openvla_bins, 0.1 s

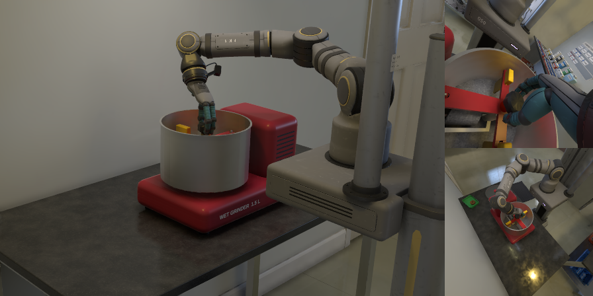R -44 -54 1673, -4 95 31, 33 31 -89, 46, tips 13 10 105, 20 69 106, 6 67 105. Base. Camera 731, 4 -94 -33

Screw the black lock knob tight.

127 129 128 129 88 114 145 128 128 128 128 126 128 128 128 128 128 128 128
